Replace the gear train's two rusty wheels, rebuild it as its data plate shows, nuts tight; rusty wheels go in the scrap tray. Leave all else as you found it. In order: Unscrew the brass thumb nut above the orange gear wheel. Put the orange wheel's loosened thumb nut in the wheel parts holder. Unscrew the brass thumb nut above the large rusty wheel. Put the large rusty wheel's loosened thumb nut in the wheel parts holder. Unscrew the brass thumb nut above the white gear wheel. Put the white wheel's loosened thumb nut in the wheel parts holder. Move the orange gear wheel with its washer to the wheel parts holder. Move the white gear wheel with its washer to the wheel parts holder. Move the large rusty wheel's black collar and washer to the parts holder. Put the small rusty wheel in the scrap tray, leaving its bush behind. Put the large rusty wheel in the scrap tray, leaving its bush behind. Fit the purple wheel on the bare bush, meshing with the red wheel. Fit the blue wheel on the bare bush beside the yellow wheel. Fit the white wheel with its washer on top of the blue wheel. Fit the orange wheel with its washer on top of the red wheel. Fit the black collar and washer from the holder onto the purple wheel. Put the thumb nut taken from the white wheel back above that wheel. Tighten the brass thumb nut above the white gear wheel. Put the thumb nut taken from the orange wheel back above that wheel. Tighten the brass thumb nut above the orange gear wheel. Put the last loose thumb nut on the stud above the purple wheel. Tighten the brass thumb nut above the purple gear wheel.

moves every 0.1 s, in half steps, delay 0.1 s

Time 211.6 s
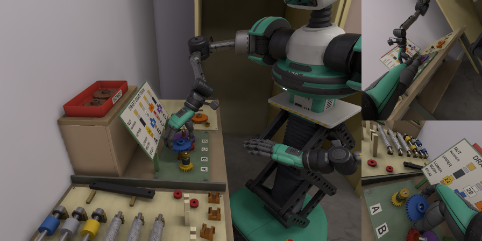C529 R494624427500600499412499452069t515503624i524588625m506588625r490543556l478542551e517554522 L567628398465588531566547441030t555396574i527356597m504347602r483355598l460378585e661552335

R498506502
R498504502
R502502500
R502500500
hold
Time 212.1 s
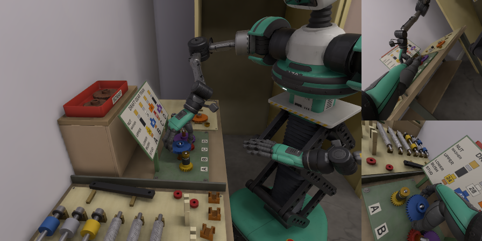C529 R493626427499600499412499452069t515503624i524588625m506588625r490543556l478542551e517555522 L567628398465588531566547441030t555396574i527356597m504347602r483355598l460378585e661552335

hold
R500512500
R500526500
R502540500
R502538498e498512490
R502534500e498510490
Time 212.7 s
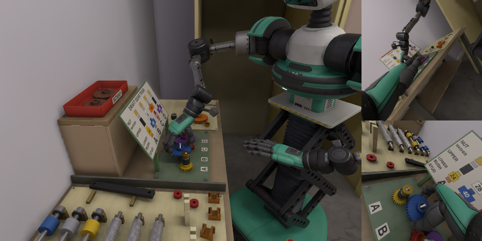C529 R493631427500600499412499452069t515503624i524588625m506588625r490543556l478542551e518557521 L567628398465588531566547441030t555396574i527356597m504347602r483355598l460378585e661552335

R500524500t500519500i499490500m500491499
Rt500506500i500497500m500497500
Rt500499500i500501500m500501500
Rt500499500i500502500
Rt500499500i500502500m500502500
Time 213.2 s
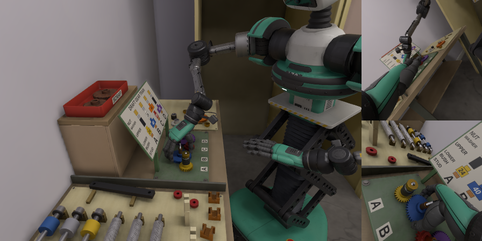C529 R493637427499600499412499452072t515502624i524589625m506589625r490543556l478542551e517559520 L567628398465588531566547441030t555396574i527356597m504347602r483355598l460378585e661552335

Rt500499500i500503500m500502500
Rt500495500i500505500m500506500r500499501l500499501
Rt500493500i500507500m500509500r500498504l500500503
Rt500495500m500507500r500499504l500499504
Rr500499507l501498506
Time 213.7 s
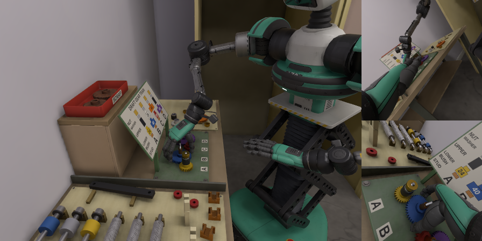C529 R493636427499600499412499452086t515495624i524597626m506597626r490541558l478542553e517559520 L567628398465588531566547441030t555396574i527356597m504347602r483355598l460378585e661552335

Ri499501500
Rr500499505l501499502
Rr500500502l500500502
Rr500500502
hold
Rl501500501
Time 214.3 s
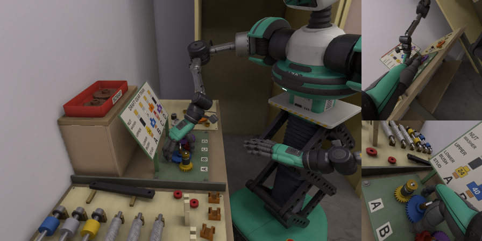C529 R493637427499600499412499452089t515494624i523599625m506599625r490540566l478540559e517559520 L567628398465588531566547441030t555396574i527356597m504347602r483355598l460378585e661552335

R502488500
R502470500
R500440500t500506500i500495500m500495500
R500412502t500512500i500489500m500489500
R504400516500502500500t500504501i500499500m500499500e502452528
R511408544502508500500t501511501i500495501m500495500r500500498l500500498e511456548
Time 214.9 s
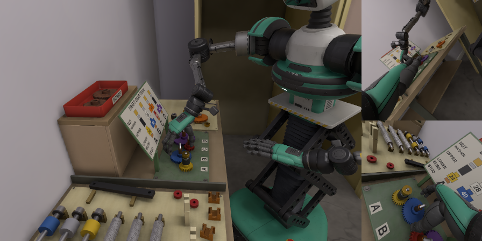C529 R493626427499600499412499453078t515500624i523593626m506594625r490540566l479540559e517555522 L567628398465588531566547441030t555396574i527356597m504347602r483355598l460378585e661552335

R517436578502514500500t500503500i500497500m500497500r500499500l500499500e525472572
R522468602500520500500t500501499i500497499r500499500e537486587
R524490616500522498500t500499499i500499499m500496500r500500501l500500501
R526500620500524498500t500501500
R524502620502526498500t501512500i500494500m500493499r500501498l500501499
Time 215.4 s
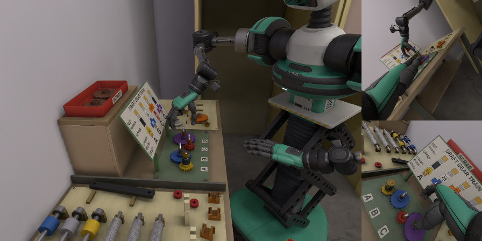C529 R497612446499600499407499464068t515505624i523589625m506588626r490540566l478539559e524548540 L567628398465588531566547441030t555396574i527356597m504347602r483355598l460378585e661552335

R522504620502528500500t500503500i500497500m500498499r500501500l501500500
R510504622500528500500t500499500m500501500r500500501
R496504620500528500500r500500501
R474502616500528498500i500501500
R456502609502528498500
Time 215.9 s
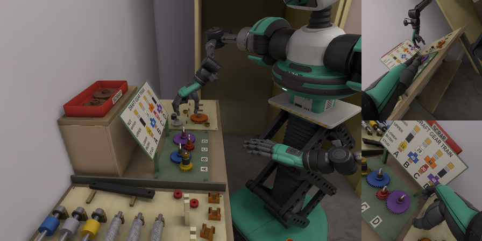C529 R501612476499600499401499486062t515508625i523586625m506586625r490540566l479539559e544547562 L567628398465588532566547441030t555396574i527356597m504347602r483355598l460378585e661552335

R438502603502526500500
R429502597500524500500
R425502593500522500500
R427502587500522500500e514504510
R437500573500516500500
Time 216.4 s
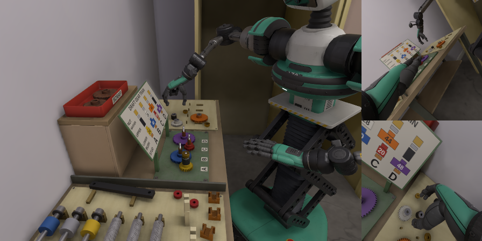C529 R486613501499600500400499508064t515508625i523587625m506587625r490540566l479539559e557545569 L567628398465588531566547441030t555396574i527356597m504347602r483355598l460378585e661552335

R453498555500510500500
R473500534502506500500
R488500514
hold
hold
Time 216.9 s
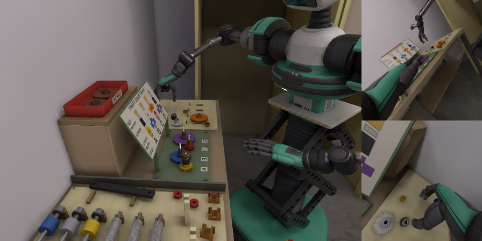C529 R476613514500600500401500517064t515508625i523587625m506587625r490540566l479539559e558546570 L567628398465588531566547441030t555396574i527356597m504347602r483355598l460378585e661552335

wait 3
R502500498
hold
hold
R500500500
hold
hold
B502503498
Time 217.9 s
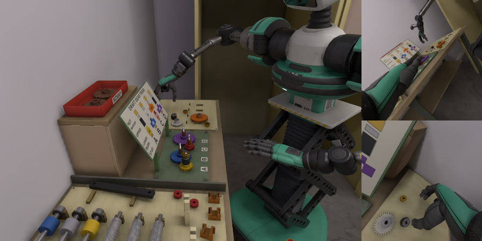C529 R476613513500600500401499517064t515508625i523587625m506587625r490540566l479539559e558546570 L567628398465588531566547441030t555396574i527356597m504347602r483355598l460378585e661552335

B506511490
B513523480
B521535469
B528546461
B532553454
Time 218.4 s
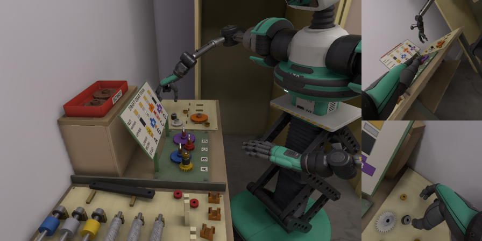C529 R479613512499600500402500521064t515508625i523587625m506587625r490540566l479539559e563546564 L564628393466588533563547438030t555396574i527356597m504347602r483355598l460378585e655552325

B535557450
B535557449
B534554451
B530549456
B526541463
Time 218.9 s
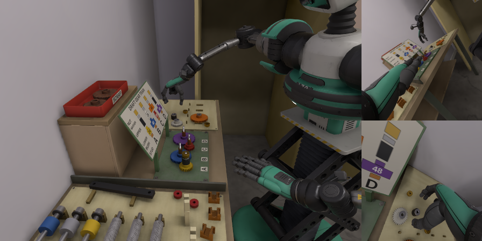C529 R486613503500600501407499537064t515508625i523587625m506587625r490540566l479539559e578546541 L550628371472588538552547429030t555396574i527356597m504347602r483355598l460378585e629552290

B519531473
B511519483
hold
hold
hold
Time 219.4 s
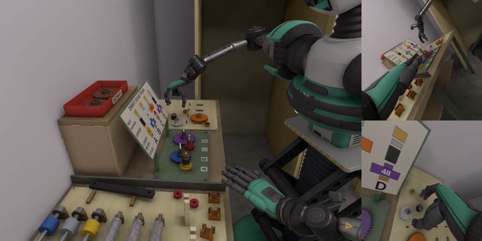C529 R489613498500600501411499545064t515508625i523587625m506587625r490540566l479539559e584546529 L542628361476588541546547425030t555396574i527356597m504347602r483355598l460378585e613552274

hold
hold
hold
hold
hold
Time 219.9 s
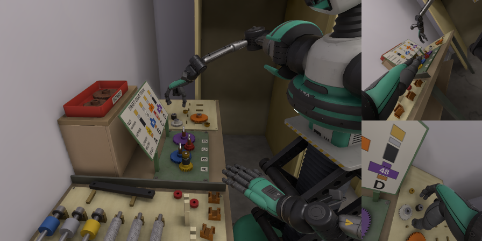C529 R489613499500600501411499545064t515508625i523587625m506587625r490540566l479539559e584546529 L542628362476588540546547425030t555396574i527356597m504347602r483355598l460378585e614552274

R498514500
R496532498
R496560498
R498576500
R500572500
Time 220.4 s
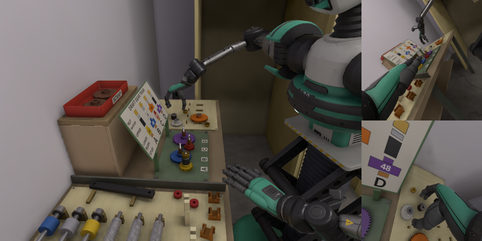C529 R489619498500600501411500545064t515508625i523587625m506587625r490540566l479539559e582546528 L542628362476588540546547425030t555396574i527356597m504347602r483355598l460378585e614552274

R500552500
R500528500
hold
hold
hold
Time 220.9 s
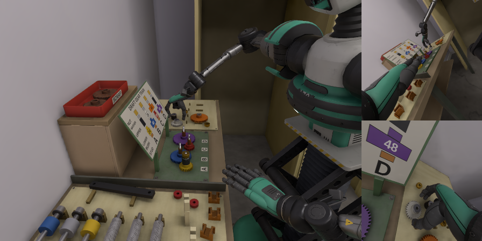C529 R489631499500600501411500545064t515508625i523587625m506587625r490540566l479539559e578547528 L542628362476588540546547425030t555396574i527356597m504347602r483355598l460378585e614552274

R502518500
R502536500500502502500
R502544500
R500534500
R500520500
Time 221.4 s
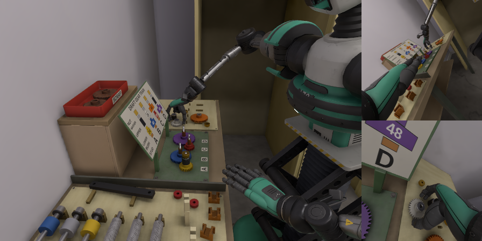C529 R489637499499600501411499546064t515508625i523587625m506587625r490540566l479539559e576548527 L542628362476588540546547425030t555396574i527356597m504347602r483355598l460378585e614552274

hold
hold
Rt500502500i500497500m500497500
R500502500t500507500i500491500m500492500
Rt500511500i500488500m500488500
Ri500488500m500488500
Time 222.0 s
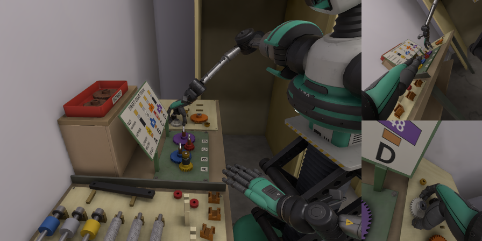C529 R489639498499600500411499546058t515508625i523581625m506582625r490540566l479539559e575548527 L542628362476588540546547425030t555396574i527356597m504347602r483355598l460378585e614552274

Rt500511500i500495501m500488500
R500504502500500500500t500501500i500499500m500500499
Rt501509499i500498499m500498498r500500498l500500499
Rt501516498i499494499m500495498r500500497l500500497
Rt501518497i499493498m500493498
Rt501519497i499490499m500491498r500500497
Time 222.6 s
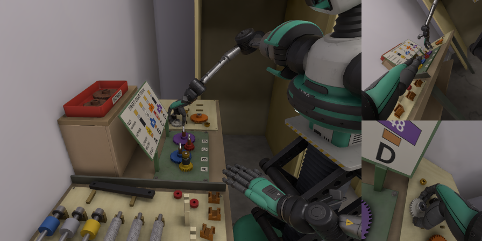C529 R489639498499600500411500545047t515513625i524576625m506575625r490540565l479539558e575548527 L542628362476588540546547425030t555396574i527356597m504347602r483355598l460378585e614552274

Rt501519497m500490498r500500497l501501498
Rl501501498
R500502500m500491498r500500497l501501498
Ri499491498l500500498
R500500500
Rr500501497l500500498
R500496502
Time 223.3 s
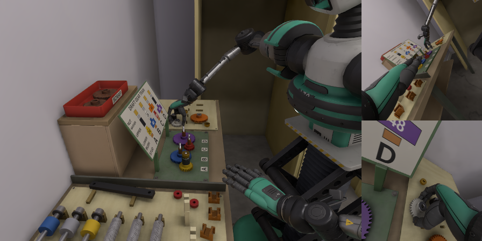C529 R489639498499600500411499546046t515513624i524575625m506574625r490540559l479540553e575548527 L542628362476588540546547425030t555396574i527356597m504347602r483355598l460378585e614552274

R500492502
R500488500r500501499l500501499
R500482498
R500478500
R500482500r499501499l500501499
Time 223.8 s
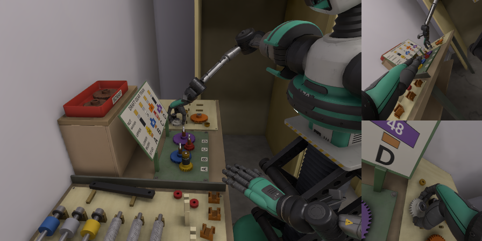C529 R489637498499600500411499546046t515513624i524575625m506574625r490542557l478541552e576548527 L542628362476588540546547425030t555396574i527356597m504347602r483355598l460378585e614552274

hold
hold
hold
R500478500
R502454498500498500500
R510428488500490500500
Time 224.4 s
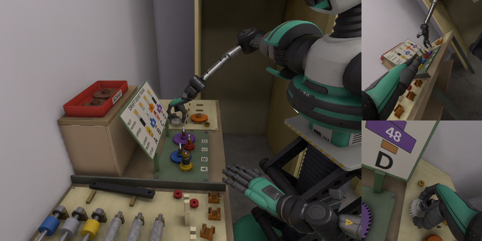C529 R489633499499600500411499546046t515513624i524575625m506574625r490542556l478542551e578547528 L542628362476588540546547425030t555396574i527356597m504347602r483355598l460378585e614552274

R524416474500480500500
R543426449500472500500e558494509
R557446425500466500500
R557468403500462498500
R542480391500460498500
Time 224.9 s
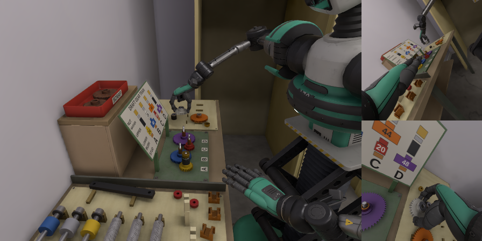C529 R498617487499600500404499526046t515513624i524575625m506574625r490542556l478542551e589545529 L542628362476588540546547425030t555396574i527356597m504347602r483355598l460378585e614552274

R520488384500458500500
R500490382500456500500
R486490380500456500500
R478492380500458500500
R476492382498460500500
